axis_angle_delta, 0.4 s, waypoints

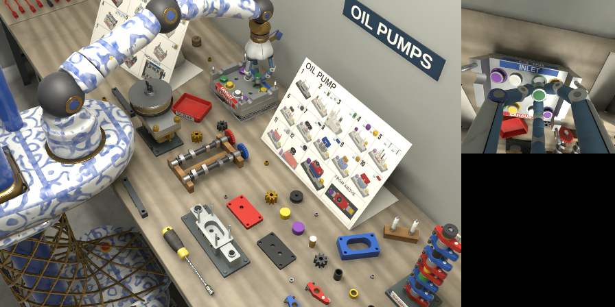R 699 52 102, 1 1 -100, -34 -94 -1, 20, tips 0 -16 146, 17 10 146, -16 10 146. Base. Camera -128 -1040 1236, 37 56 -74, 84 -55 1

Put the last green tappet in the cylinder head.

position: 0.0 0.1 -2.2; rotation: -0.59 -0.81 0.00 0.5; gripper: 0.5; thumb: 0.0 1.2 -0.6; index: -1.5 -0.9 -0.8; middle: 1.4 -0.9 -0.8
base: 0.0 0.0 0.0
